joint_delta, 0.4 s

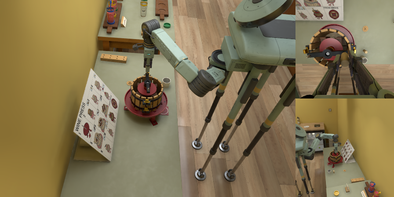R joints -65 115 66 107 58 103 -52, 629 26 295, 0 0 -100, 1 -100 0, 22. Torso joints 617. Base. Camera 648 1053 1180, -2 -67 -74, -100 -4 6

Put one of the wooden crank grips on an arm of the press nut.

R498492509513508490496479 B500500500
